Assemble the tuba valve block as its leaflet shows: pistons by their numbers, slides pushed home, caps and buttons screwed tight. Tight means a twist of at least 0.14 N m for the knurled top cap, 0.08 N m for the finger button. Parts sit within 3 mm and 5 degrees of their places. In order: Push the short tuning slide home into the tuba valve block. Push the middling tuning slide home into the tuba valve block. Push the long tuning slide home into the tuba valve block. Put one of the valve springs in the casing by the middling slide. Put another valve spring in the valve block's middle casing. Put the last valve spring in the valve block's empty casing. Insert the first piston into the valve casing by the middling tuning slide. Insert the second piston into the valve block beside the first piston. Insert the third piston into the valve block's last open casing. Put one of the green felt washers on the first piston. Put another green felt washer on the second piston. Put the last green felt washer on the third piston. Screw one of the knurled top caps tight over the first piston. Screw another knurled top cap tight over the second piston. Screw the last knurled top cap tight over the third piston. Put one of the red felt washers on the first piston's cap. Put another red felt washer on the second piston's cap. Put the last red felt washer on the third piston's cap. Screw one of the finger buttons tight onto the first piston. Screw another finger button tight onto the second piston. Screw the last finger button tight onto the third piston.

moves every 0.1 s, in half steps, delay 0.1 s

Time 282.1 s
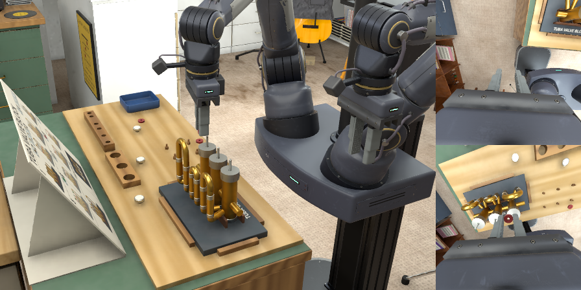C529 R494632500499600501471499596020e529556569 L565618452500600500456500590029e633561491

R559504421499480498500
R550510431498482501500
R535516451498486501500
R519518474
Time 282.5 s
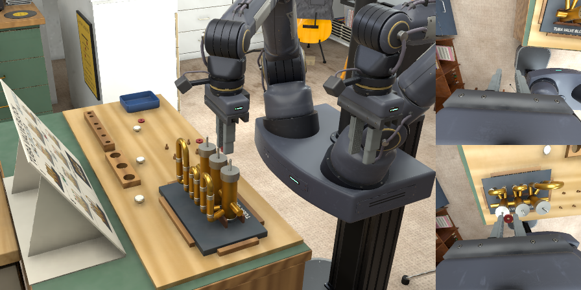C529 R505634484500600501458499591020e532562557 L565618452500600500456500590029e633561491

R507512492
R503504501500498500500
R502498504500498500500
hold
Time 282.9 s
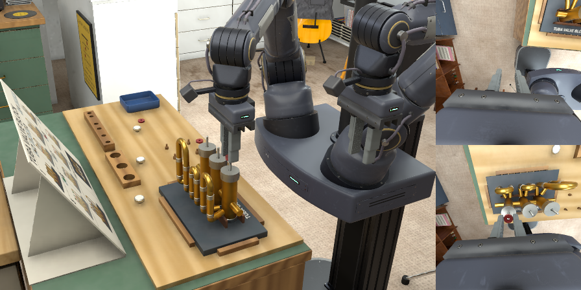C529 R507636481500600500455499590020e533564554 L565618453500600500456500590029e633561491

hold
hold
R500498504
hold
R500498504
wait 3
R501500502
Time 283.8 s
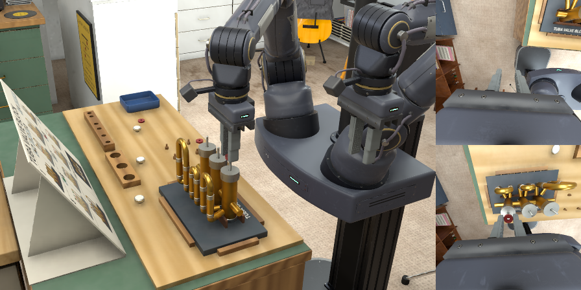C529 R507636482500600500456500590020e532564555 L565618453500600500456500590029e633561491

R501504502
R499504503
R499504503
R501504502
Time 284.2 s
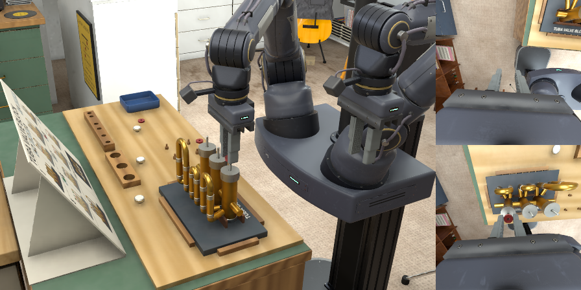C529 R507636481500600500456500590020e532565554 L565618453500600500456500590029e633561491

R501498502
R502498504
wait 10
R502500504
R502502504
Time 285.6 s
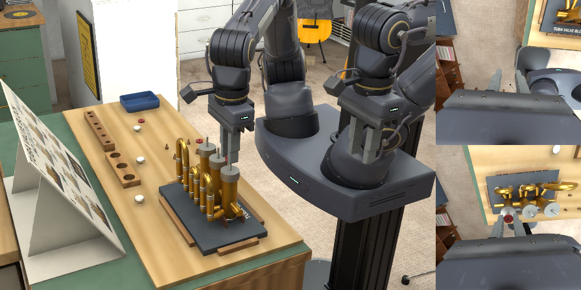C529 R507636481500600500456500590020e532565554 L565618453500600500456500590029e633561491

R502502504
R501504502
R501504502
R501506502
